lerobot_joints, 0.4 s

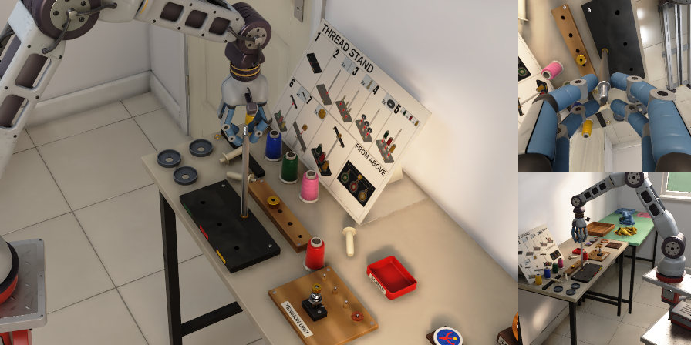R joints 71 29 92 0 59 -162, 465 -556 241, 1 -1 -100, 0 100 -1, 13, tips 18 -14 147, 18 15 147, -18 15 147, -18 -15 147. Torso joints 420. Camera -892 -281 1363, 73 -17 -66, -20 -98 3
{"j1.pos": 71.4, "j2.pos": 29.2, "j3.pos": 91.6, "j4.pos": 0.2, "j5.pos": 58.8, "j6.pos": -161.6, "grip.pos": 10, "thumb_x.pos": 17.9, "thumb_y.pos": -14.4, "thumb_z.pos": 146.6, "index_x.pos": 18.4, "index_y.pos": 14.7, "index_z.pos": 146.8, "middle_x.pos": -18.4, "middle_y.pos": 14.8, "middle_z.pos": 146.6, "ring_x.pos": -18.4, "ring_y.pos": -14.6, "ring_z.pos": 146.8, "t1.pos": 420.5}

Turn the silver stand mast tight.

{"j1.pos": 71.4, "j2.pos": 29.0, "j3.pos": 92.1, "j4.pos": 0.3, "j5.pos": 58.6, "j6.pos": -167.6, "grip.pos": 0, "thumb_x.pos": 18.7, "thumb_y.pos": 10.1, "thumb_z.pos": 133.6, "index_x.pos": 18.4, "index_y.pos": -19.9, "index_z.pos": 126.5, "middle_x.pos": -18.4, "middle_y.pos": -19.1, "middle_z.pos": 126.8, "ring_x.pos": -18.4, "ring_y.pos": 19.6, "ring_z.pos": 126.9, "t1.pos": 420.5}
